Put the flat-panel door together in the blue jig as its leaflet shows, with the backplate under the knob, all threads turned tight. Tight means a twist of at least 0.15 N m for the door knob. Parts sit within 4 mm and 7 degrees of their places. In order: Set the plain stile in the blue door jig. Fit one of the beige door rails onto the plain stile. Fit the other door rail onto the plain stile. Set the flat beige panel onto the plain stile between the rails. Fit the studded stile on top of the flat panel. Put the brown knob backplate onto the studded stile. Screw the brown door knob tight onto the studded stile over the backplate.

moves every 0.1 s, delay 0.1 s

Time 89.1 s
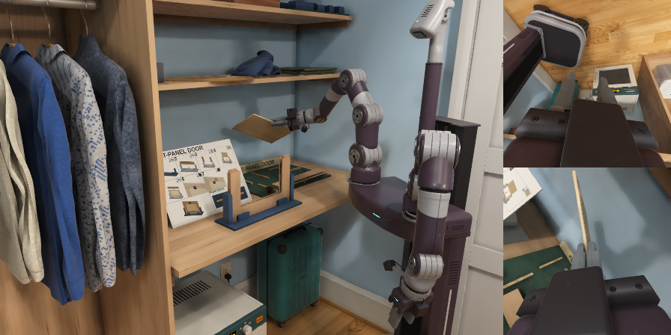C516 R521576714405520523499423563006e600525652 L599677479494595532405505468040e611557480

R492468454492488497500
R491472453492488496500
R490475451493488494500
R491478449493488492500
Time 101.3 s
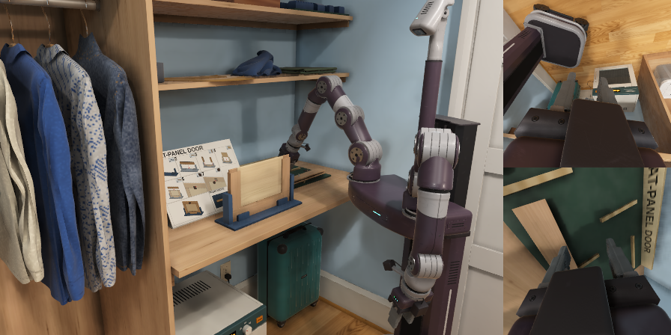C516 R536638723469587538451451572065e580532668 L599677479494594532405505468040e610556479

R531500509490500487500e515512499
R539498510486498484500e519514499 Le502501505
R541493502478494484500e522512501
R532487493476490489500e518504504
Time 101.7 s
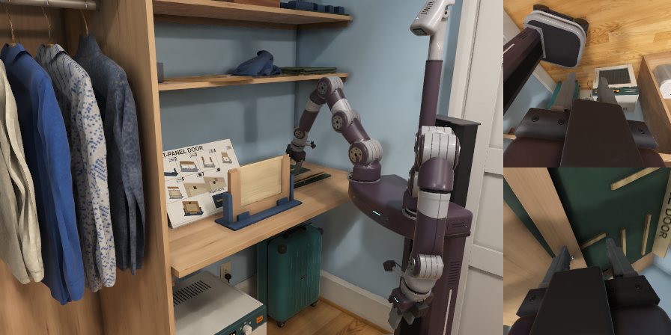C516 R551640729488593534445465576065e581534671 L599677479494595532405505468040e611557480

R514491495487493496500e507501505
R506498500e500501503
Re499501500
hold
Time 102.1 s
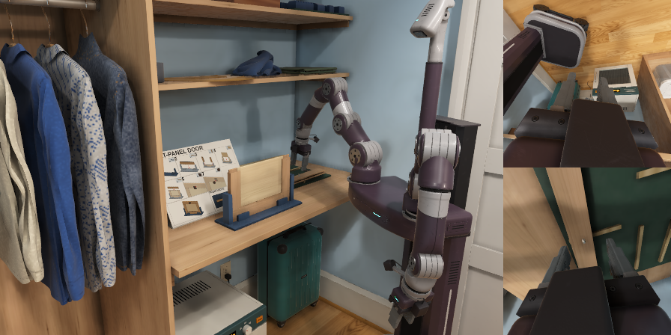C516 R556637727492598516437483576065e586535673 L599677479494595532405505468040e611557480

R501502499499500498500
R504509499494500493500
R506517500490500490500
R504520501492501492500
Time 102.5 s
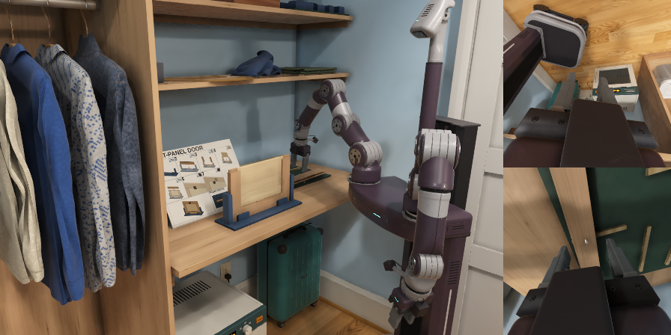C516 R557640727498599510436491577065e585537674 L599677479494595532405505468040e611557480

R503521500495501495500
R503519499
R502515499
R501507500
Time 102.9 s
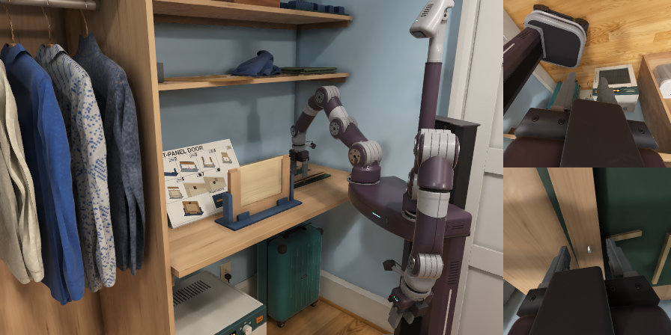C516 R558649727504600503437501577065e581544681 L599677479494595532405505468040e611557480

hold
hold
R501500499500500500460
R501500499500500500460
R500499500500500500460
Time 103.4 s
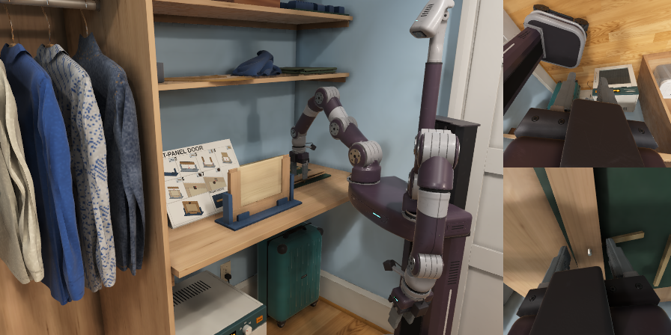C516 R558650727504600503437500577063e581545681 L599677479494595532405505468040e611557480

R500499500500500500490
R501499500500500500490
R501499499500500500490
hold
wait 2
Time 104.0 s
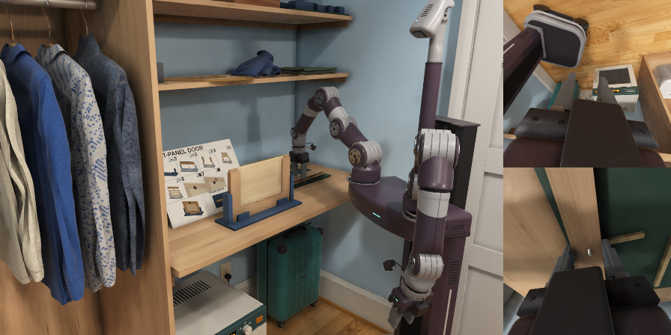C516 R558650727505600503437501577050e581545681 L599677479494595532405505468040e611557480

hold
hold
hold
R500499499
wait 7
R500487499501500501500
R499475500502500502500
R497467500507500506500
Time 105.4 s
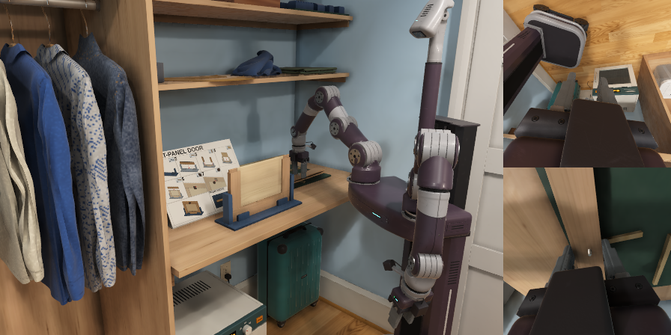C516 R558647727504600504437499577050e581544680 L599677479494595532405505468040e611557480

R495466499511499511500
R487464492512498514500
R479463485512498514500
R473464479513498513500
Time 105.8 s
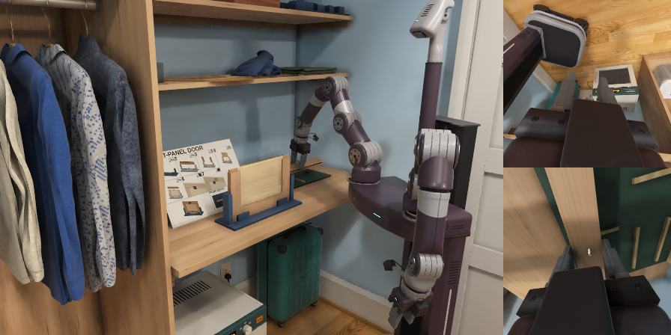C516 R554633725488597519437477575050e587533670 L599677479494595532405505468040e611557480

R471465476513498513500
R470466474513497514500
R469468473512497514500
R472474475509497513500
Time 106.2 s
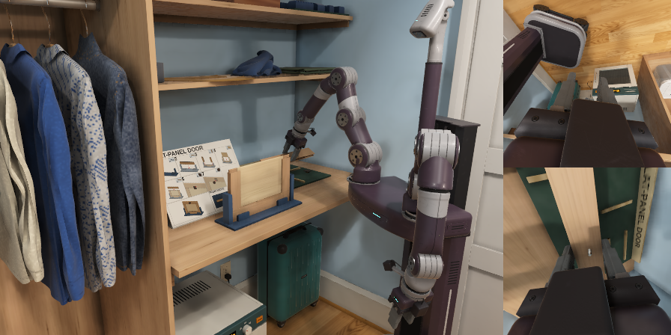C516 R541619715469587537442451565050e591523654 L599677479494595532405505468040e611557480

R475480477506497511500
R477483479505496510500
R478484480504496510500e504494487
R480486480503496509500e502495489
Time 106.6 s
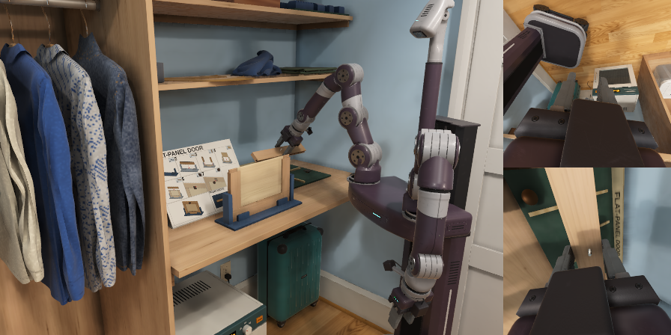C516 R531610705454577544448437557050e595520645 L599677479494595532405505468040e611557480

R480486479503496509500e502495489
R481486479503495510500e503495490
R482485480503495510500e503494492
R481488478502495509500e502496492
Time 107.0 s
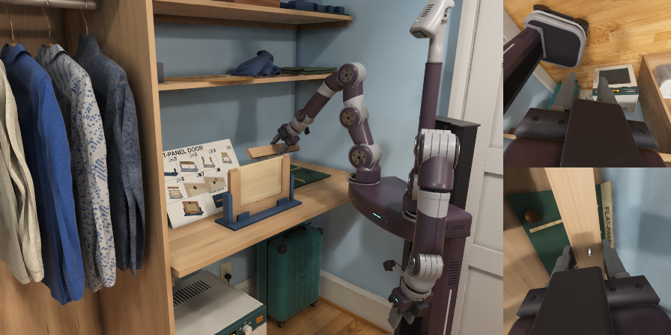C516 R525605699446570546452429552050e596519641 L599677479494595532405505468040e611557480

R487492483501496506500e502499494
R491493488501497505500e502499495
R492493489501497505500e502499496
R492493489502497505500e502499496
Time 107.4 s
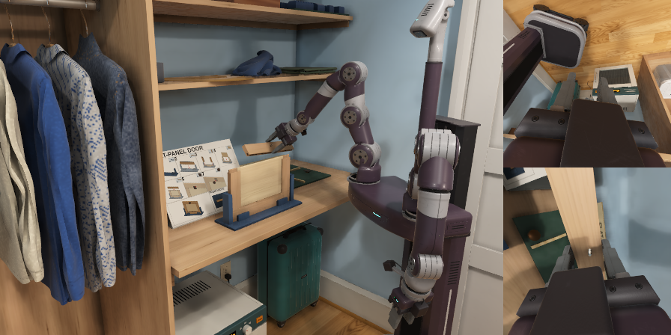C516 R519602692437564544457424548050e597518638 L599677479494595532405505468040e611557480

R492492488502497505500e502499496
R490491486502497505500e502499495
R487486480505498507500e503498492
R485481474508499509500e504499490
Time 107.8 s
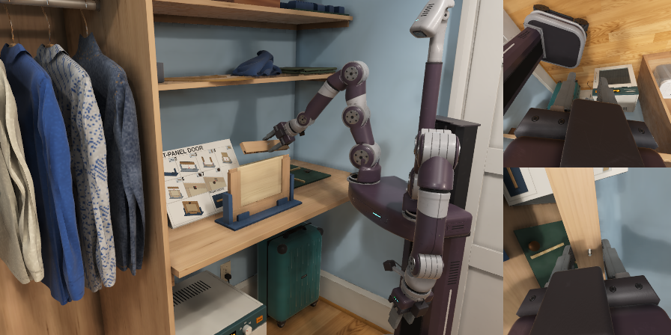C516 R515599686431557543460419544050e598517636 L599677479494595532405505468040e611557480

R484478467511499511500e503499489
R484477460512499512500e500500489
R485479455512499512500e496502489
R486482452512498512500
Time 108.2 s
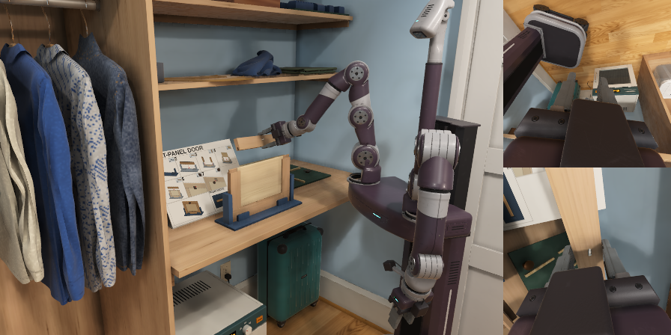C516 R508590671423538551474408529050e598517632 L599677478494595532405505468040e611557480

R488484449512497512500
R490485447513498512500
R495491448512502512500
R501499449511507512500
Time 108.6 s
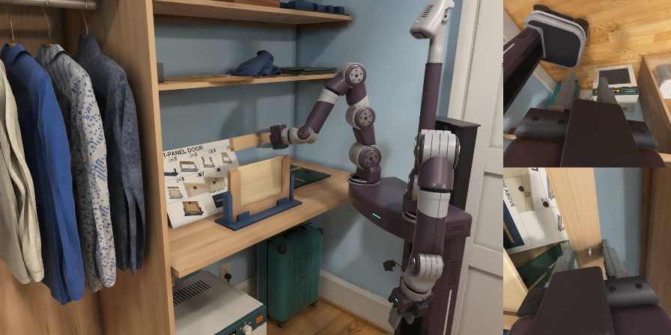C516 R504583650418515556490401511050e592519626 L599677479494595532405505468040e611557480

R509511453509511509500
R515523459506514504500
R514522473503511501500
R507512489501505500500
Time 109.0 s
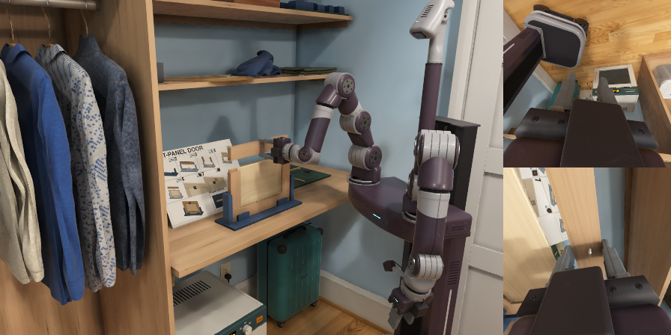C516 R508590630429501570499400501050e578527608 L599677478494595532405505468040e611557480

R502503500
Re502504501
R500499501500500501500
hold
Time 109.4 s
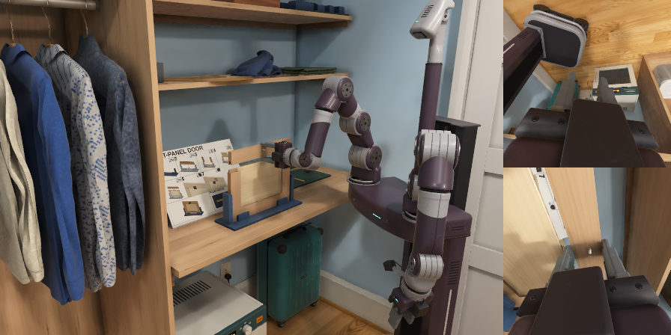C516 R509591629430501572500400501050e575529604 L599677479494595532405505468040e611557480

hold
R501501502
R501504504501501501500
R500507504
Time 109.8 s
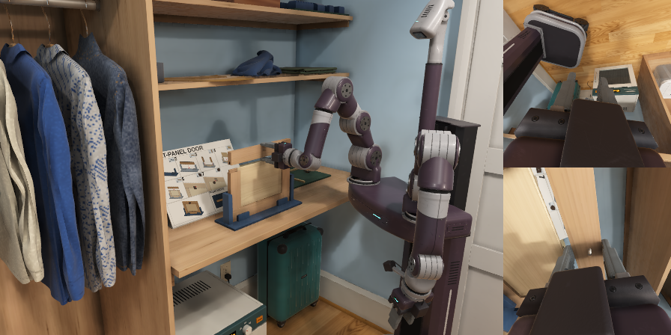C516 R509592629431500572500400500050e575530604 L599677478494594532405505468040e611557480

R499510503
R500508502
hold
hold
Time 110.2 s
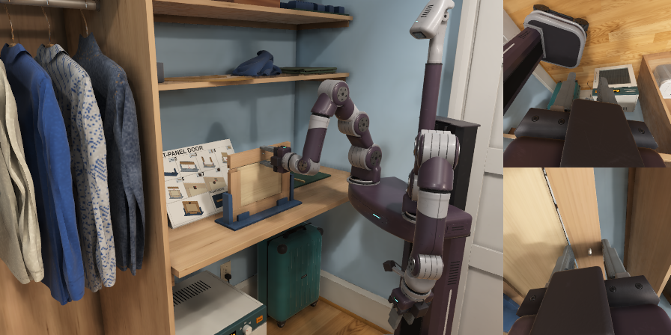C516 R508595630431499573501400499050e571533602 L599677478494594532405505468040e611557480

R501499502
hold
R500500502500501500500
R501501502
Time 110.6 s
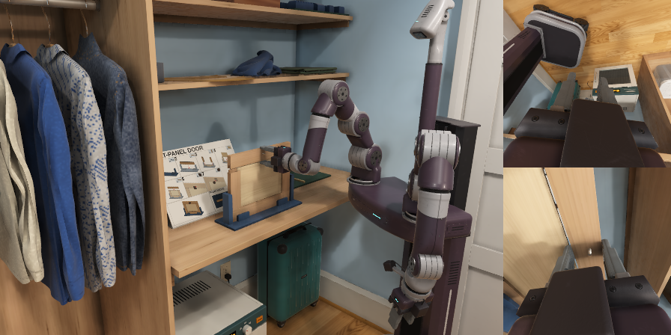C516 R508595630431499573501400500050e571533602 L599677478494594532405505468040e611557480

R501502502
R501503501
R501504501
R501505501
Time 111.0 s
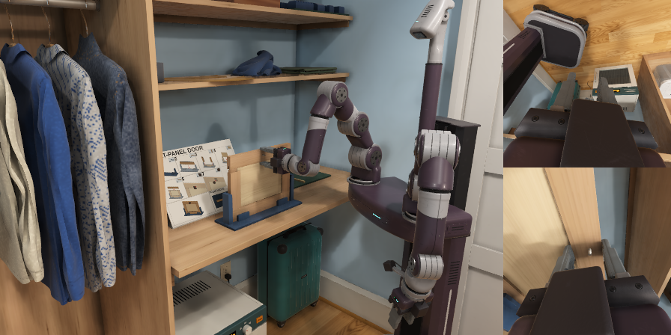C516 R508597630432499573501400500050e570534601 L599677478494595532405505468040e611557480

R501506501
R500499502500500499500
R500497502
hold
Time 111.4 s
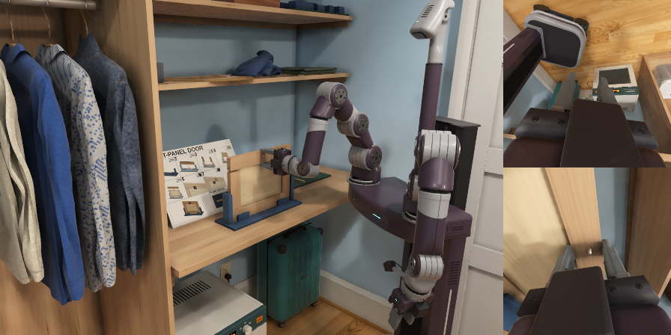C516 R508597630432499573501400500050e569535601 L599677478494594532405505468040e611557480

hold
hold
hold
R500494501500500499500
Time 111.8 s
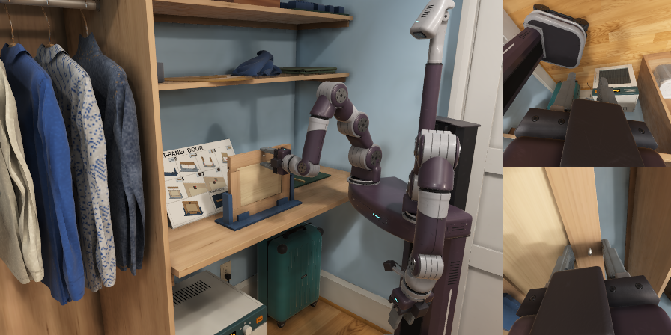C516 R508597630432499573501400500050e570534601 L599677478494594532405505468040e611557480

R500489501
R501487502
R501488502
R501492501
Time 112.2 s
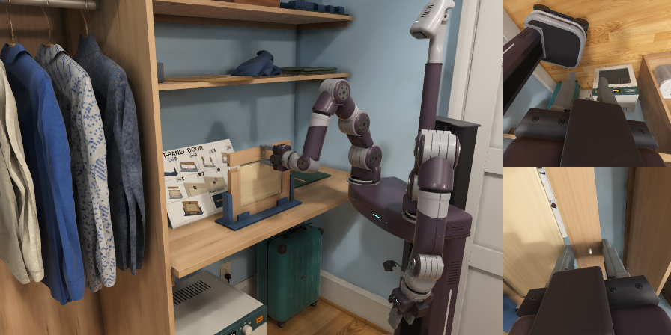C516 R508593630432500573500400500050e572532603 L599677478494594532405505468040e611557480

hold
hold
hold
hold
hold
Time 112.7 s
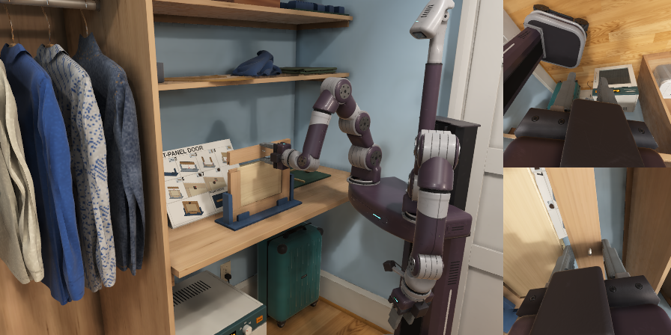C516 R508592630432500573500400500050e574531603 L599677478494595532405505468040e611557480

R501499503
R501500503
hold
R501499502
hold
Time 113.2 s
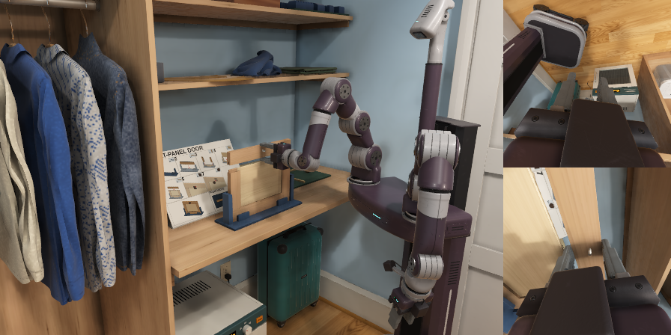C516 R508592630432500573500400500050e573531604 L599677478494594532405505468040e611557480

hold
R502500500
R503502499500499501500
R502506500
R500509502
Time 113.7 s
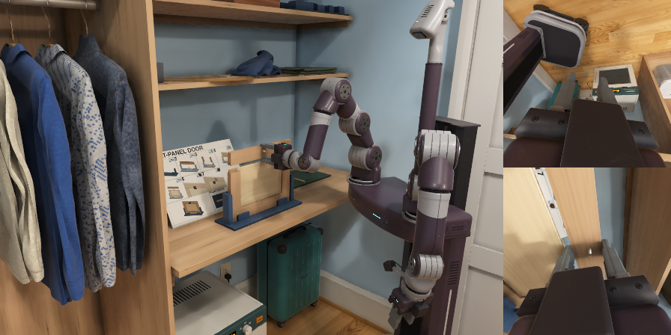C516 R509593630431499573501400500050e573531603 L599677478494595532405505468040e611557480

R500506502
hold
hold
R501499502
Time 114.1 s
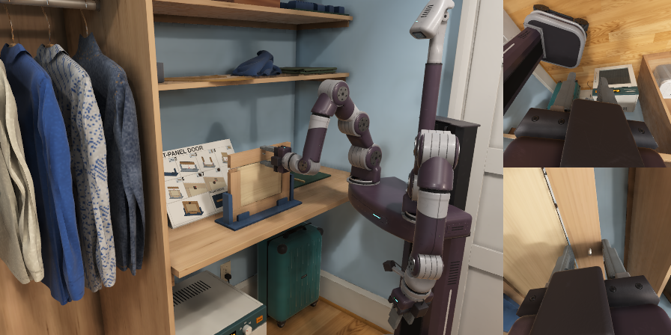C516 R509595630431499573501400500050e572533602 L599677478494595532405505468040e611557480

hold
R500501501500500499500
R500502500
R501503501
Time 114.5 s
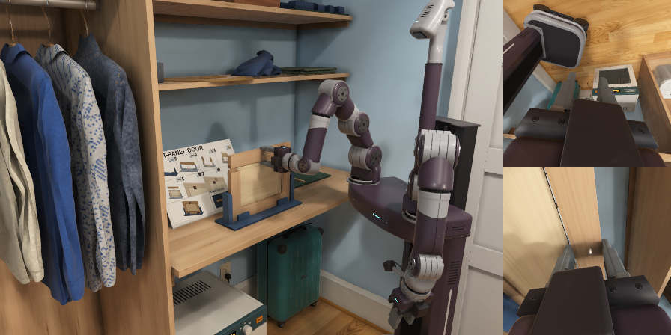C516 R508596630431500573500400500050e571533602 L599677478494594532405505468040e611557480

R501504501
R501504501
R501504501
R501505502
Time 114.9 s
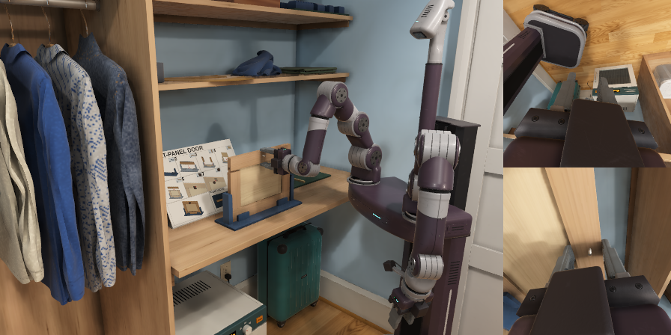C516 R509598630431500573500400500050e570534601 L599677478494595532405505468040e611557480

R500505502
R500504501
R501504501
R501499501500500500500
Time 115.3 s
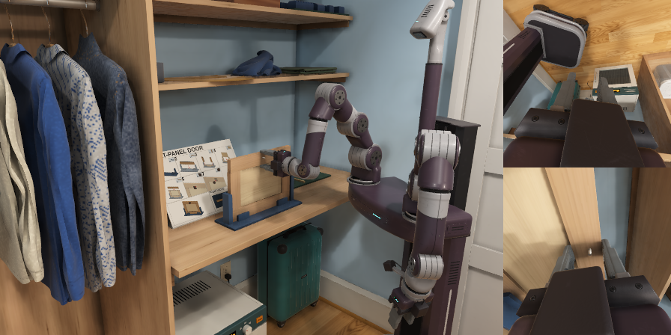C516 R508599630431499573501400499050e569536600 L599677478494595532405505468040e611557480

hold
hold
hold
hold
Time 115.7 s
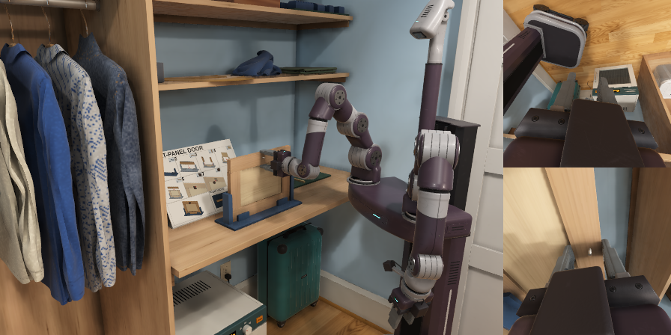C516 R508599630431500573500400500050e569535600 L599677478494595532405505468040e611557480

hold
R501499502500500500513
R501500502
hold
hold
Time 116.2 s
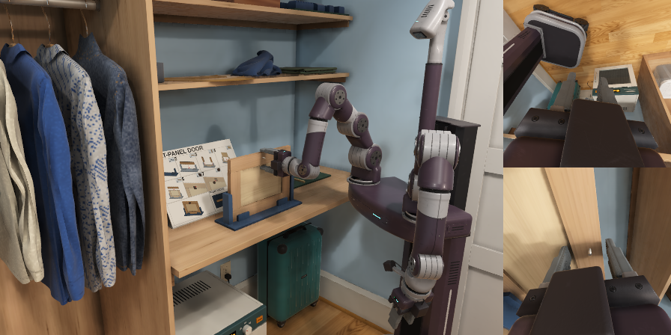C516 R509599630431500573500400500063e569535600 L599677478494595532405505468040e611557480

hold
hold
R511499491
R520497480500500499486
R519487475499497498500
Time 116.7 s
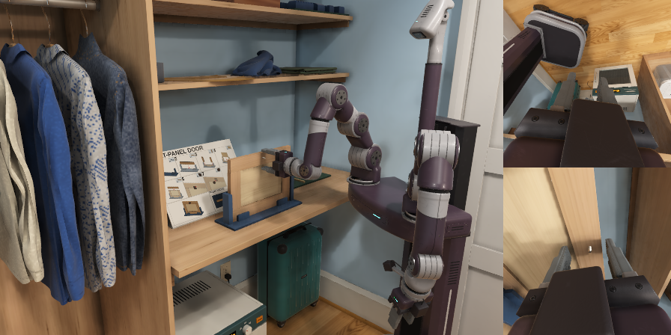C516 R511599627431500573500400500063e570535599 L599677478494595532405505468040e611557480

R510476476497492496500
R497465486495488495500
R486457497494485495500
R481456512494485496500
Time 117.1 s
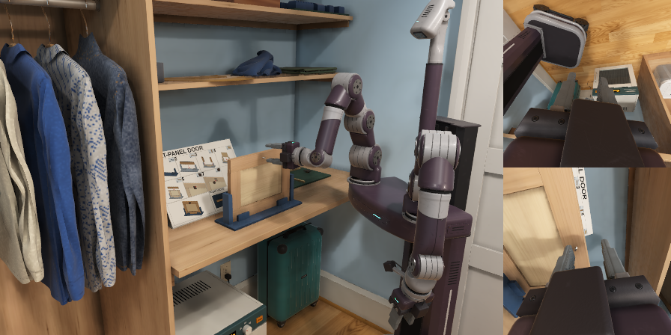C516 R513588618423507563494400504049e582527602 L599677478494594532405505468040e611557480

R481460524494486497500e544481551
R484470536495490497500e539489542
R488480545497494496500
R492489552498498496500
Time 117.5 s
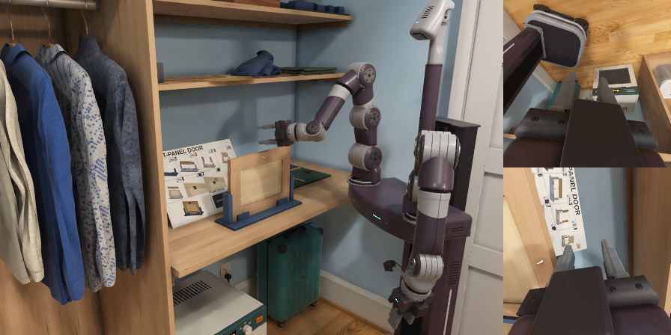C516 R505574630414516548488401510049e599518622 L599677478494594532405505468040e611557480

R495495555498501496500
R498502556498503494500
R500508557498505493500
R503514556498505492500
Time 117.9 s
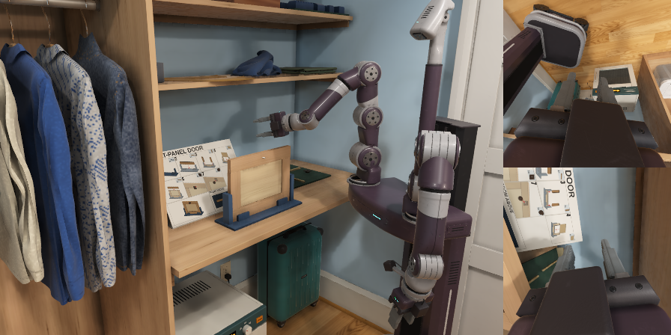C516 R503573652416523548480403512049e606517628 L599677478494594532405505468040e611557480

R504518554498505490500
R501521552497502490500
R499525550496499490500
R502532548494498489500
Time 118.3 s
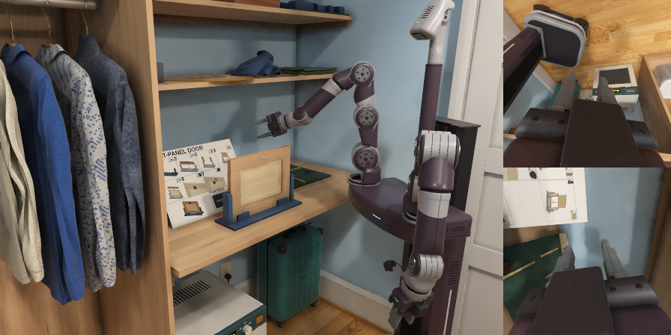C516 R503580674421536550468407516049e603518630 L599677478494594532405505468040e611557480

R507536545492499487500
R515538543492502485500
R521537543493504485500
R525535543495506485500
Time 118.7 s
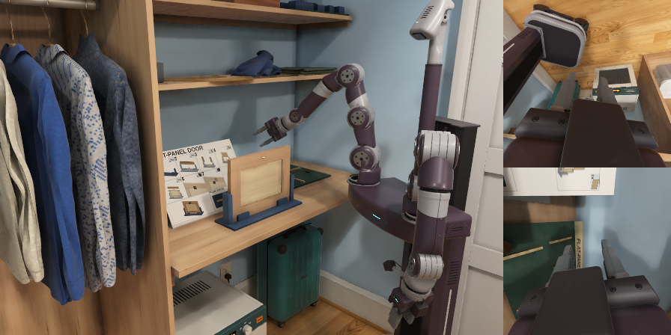C516 R506595692429555544450417524049e594520638 L599677479494594532405505468040e611557480

R527534543496507484500
R527531539495506485500
R528530536495506486500
R531530534494504486500
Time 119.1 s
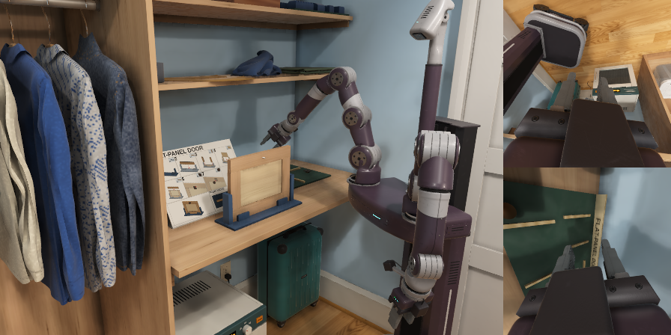C516 R516609708447572545436431534049e589523647 L599677479494594532405505468040e611557480

R533532534492503485500
R534535533490502485500
R532537529488501486500
R530537525485500488500
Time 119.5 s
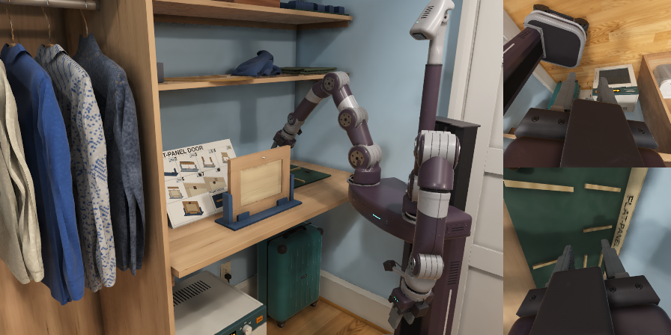C516 R529623721465586536425451543049e585528658 L599677479494594532405505468040e611557480

R529536523484499490500
R531534523485499490500
R535531524486501488500
R529522518490502490500
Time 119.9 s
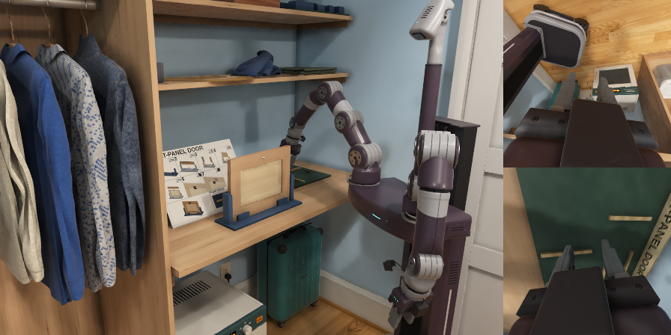C516 R542638732479597515418474551049e582538674 L599677479494595532405505468040e611557480

R515510508
hold
hold
hold
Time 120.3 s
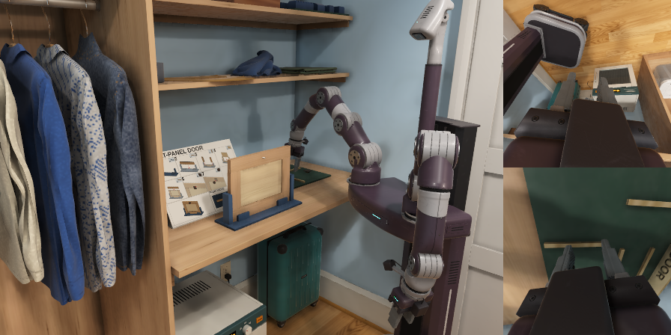C516 R547642735486599509417483554049e582544681 L599677479494595532405505468040e611557481

hold
hold
R499499499
hold
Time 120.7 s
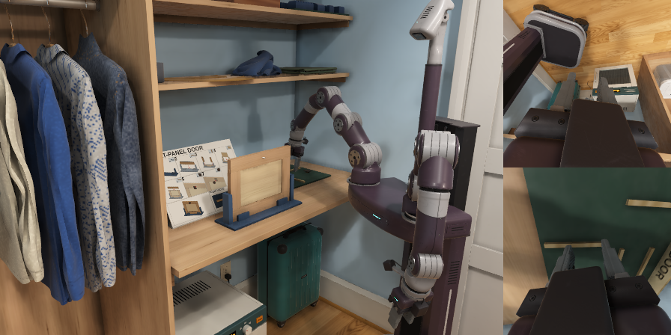C516 R547642735486599509417483554049e582544681 L599677479494595532405505468040e611557480

hold
hold
B501499498
B504495488
R500500500 B509489471
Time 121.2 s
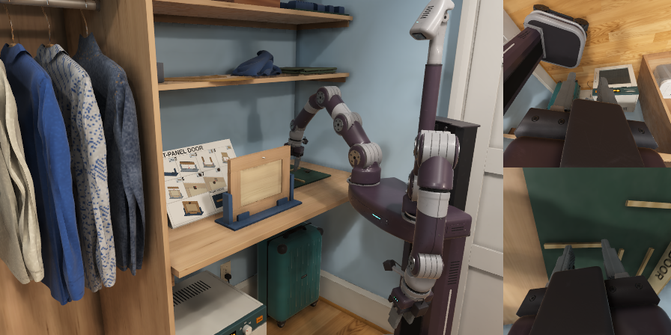C516 R547642735486599509417483554049e582544681 L599677479494595532405505468040e611557481

B514482454
B518476443
B520474439
B519476442
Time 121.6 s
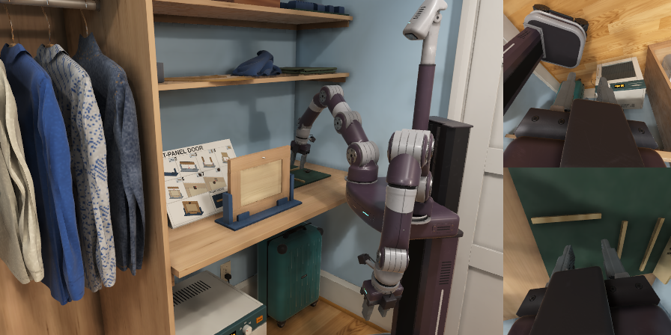C516 R559642750487599511425483563049e587544692 L580677489498594533402505480040e592557490

B515481452
B509488469
hold
hold
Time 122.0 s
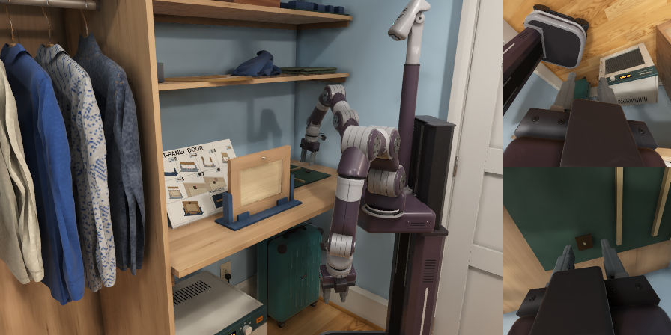C516 R574643767489599512434483573049e595544705 L558677506503595532400505494040e571557504

hold
hold
hold
hold
